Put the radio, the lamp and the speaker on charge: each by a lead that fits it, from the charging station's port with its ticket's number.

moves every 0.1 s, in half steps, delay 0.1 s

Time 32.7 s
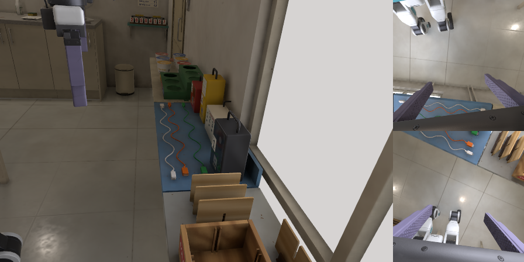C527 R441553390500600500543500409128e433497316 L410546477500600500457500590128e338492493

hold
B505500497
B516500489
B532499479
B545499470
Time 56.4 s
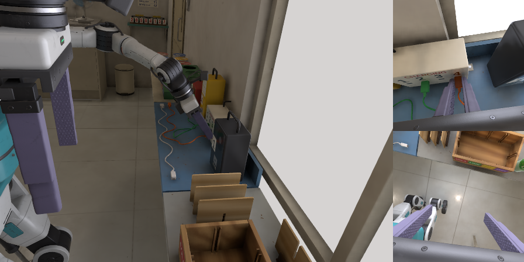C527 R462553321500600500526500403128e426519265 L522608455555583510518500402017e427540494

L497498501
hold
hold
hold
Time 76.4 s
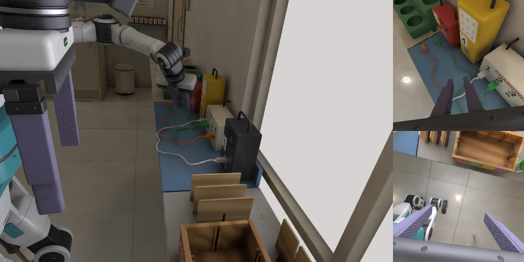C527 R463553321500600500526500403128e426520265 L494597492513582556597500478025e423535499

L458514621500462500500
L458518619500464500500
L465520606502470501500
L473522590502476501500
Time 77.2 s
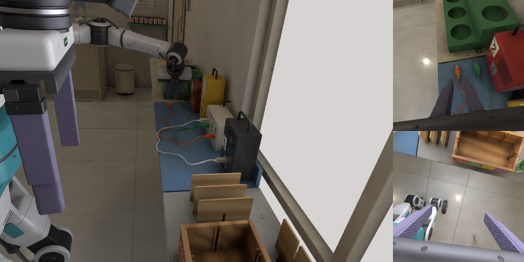C527 R463553321500600500526500403128e426520265 L481604531490582556599501517025e415539508

L499500502
hold
hold
L499512510501498498500
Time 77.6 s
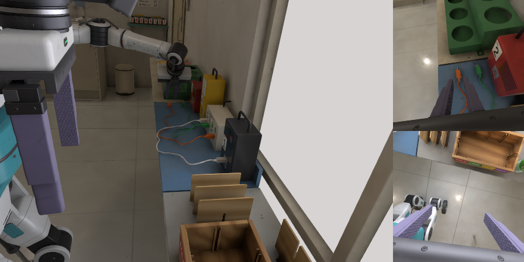C527 R463553321500600500526500403128e426520265 L481604533489582556598501518025e414539508

L495528521
L491542531
L494544534
L496542530
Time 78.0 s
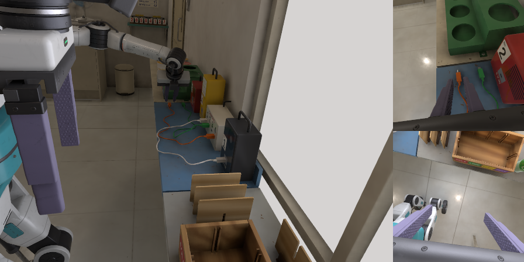C527 R463553321500600500526500403128e426520265 L479611538489582556598500519025e413542509

L496534524
L497524516
L499514510
hold
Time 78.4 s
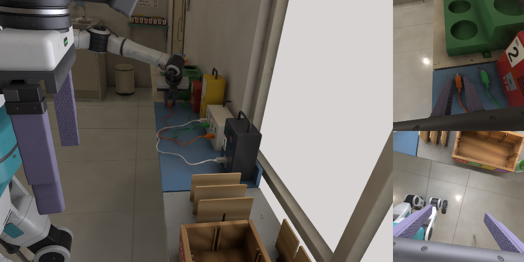C527 R463553321500600500526500403128e426520265 L479617543490582556598500519025e413545509

L499502502
L500500500500500500475
hold
hold
hold
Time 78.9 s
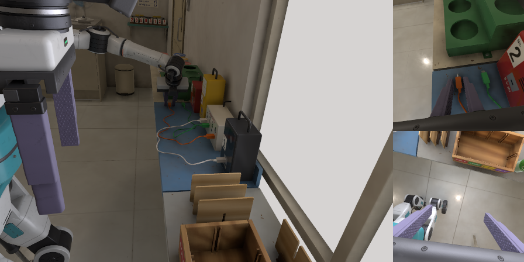C527 R463553321500600500526500403128e426520265 L479618543489582557598500519013e413546509

hold
hold
hold
hold
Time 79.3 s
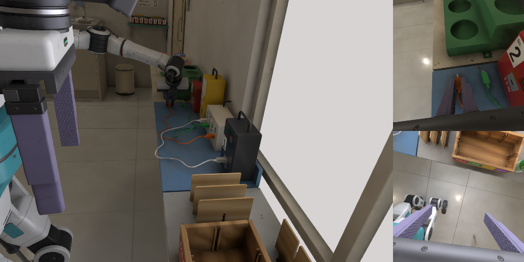C527 R463553321500600500526500403128e426520265 L479618543489582556598500519013e413546509

L497478497500508500500e487480512
L495454490500518500500
L499434478500532500500
L505428468500546500500
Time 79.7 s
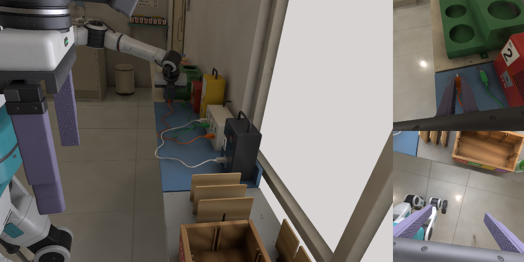C527 R463553321500600500526500403128e426520265 L478609540498582558600499505013e407540514

L516438455499562502500
L526458443499572502500
L537476437500576500500
L542490434500578500500
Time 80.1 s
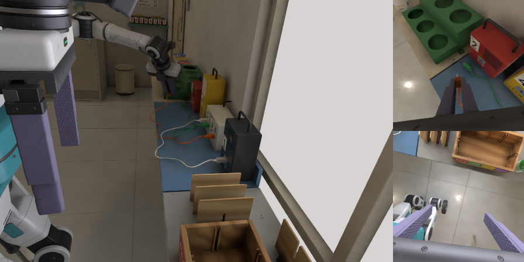C527 R463553321500600500526500403128e426520265 L482599530522582553592500461013e398536519

L546498436500578500500
L548504436500578500500e478498509
L555512441500576500500
L559520447498570499500
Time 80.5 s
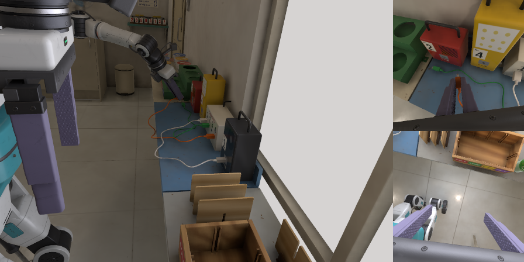C527 R463553321500600500526500403128e426519265 L494600515550582529549501413013e391536522

L559532464498554499500
L556536479500538500500
L541530491500524500500
L527520497500512500500
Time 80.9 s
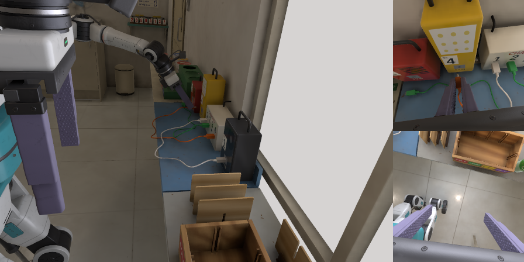C527 R463553321500600500526500403128e426519265 L506606509556582512520500402013e396539520

L511510500
L504502501501502498500
L500500500
L500500500500500500500
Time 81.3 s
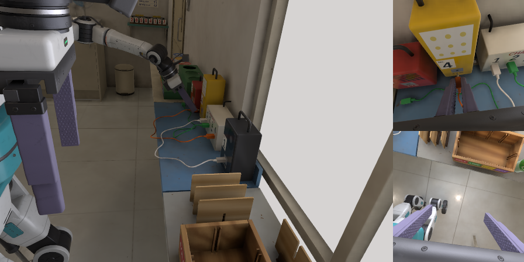C527 R463553321500600500526500403128e426519265 L507608509557581510518500402013e397540520

hold
L504500501
L506502500
L509502499499500502500
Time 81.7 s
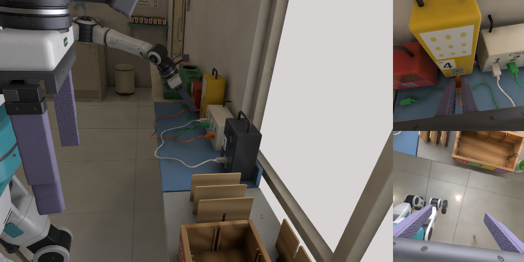C527 R463553321500600500526500403128e426519265 L508608509557582510518500402013e398540519

L510500501
L511498504
L511500504
L514500503
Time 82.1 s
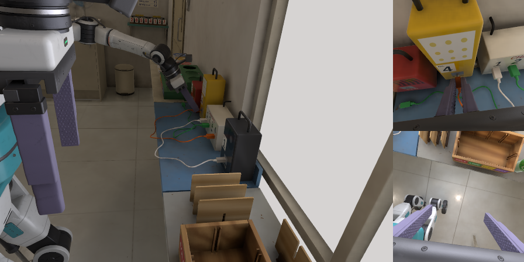C527 R463553321500600500526500403128e426519265 L510608510556582510518500402013e400540518

L518500502
L522500504501500498500
L524500504
L530500504
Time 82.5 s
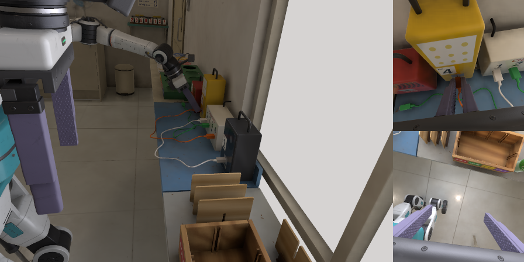C527 R462553321500600500526500403128e426519265 L512608510555583510518500402013e402540517

L532500505
L528500504
L527500503
L516500502
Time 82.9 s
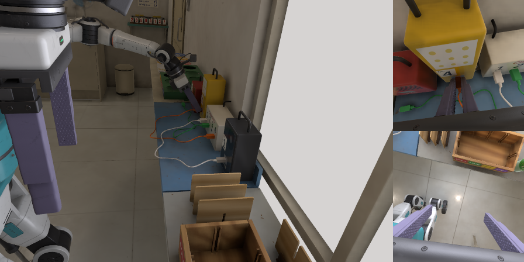C527 R462553321501600500526500403128e426519265 L512608510554584510518500402013e404540516

L506500500
L501500498
L496498499e492494506
hold
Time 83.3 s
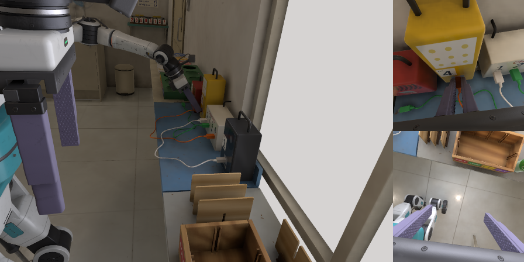C527 R463553321500600500526500403128e426519265 L512608510556582511518501402013e402540517

hold
hold
L498498499500500500500
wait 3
L497498501500500500512
hold
hold
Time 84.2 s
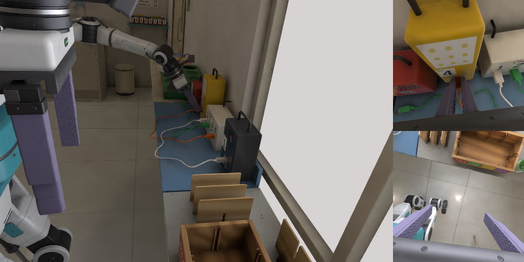C527 R463553321500600500526500403128e426519265 L512608510556582510518500402013e402540517

hold
hold
hold
L497494497500498500500
L489474496500490500500
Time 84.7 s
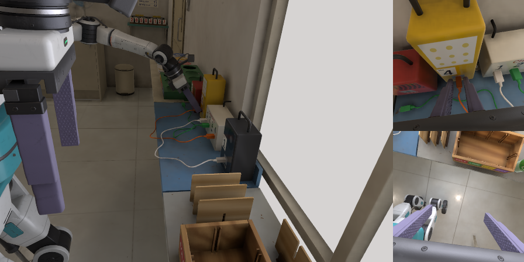C527 R463553321500600500526500403128e426519265 L512608510556582511518500402025e401539517

L475458500498478499500
L460454511498460499500
L449460524496444499516
L445472536494434498500
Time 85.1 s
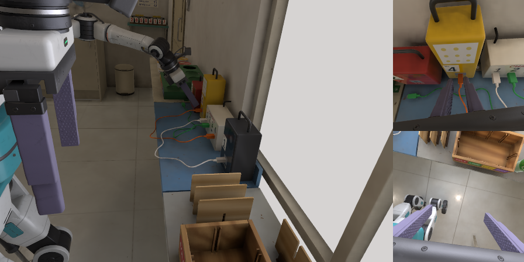C527 R463553321500600500526500403128e426519265 L505599511553582522539499408025e398535519

L444486544495428496500
L445496548495424496500
L449502550496424494500e513492492
L458508553496426492500
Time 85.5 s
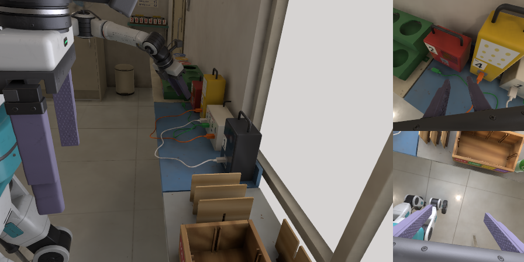C527 R463553321500600500526500403128e426520265 L493596521538582544581494442041e399534519

L472514556496430492500
L494524553498442495500
L509530546499456496500
L515526535499472496500
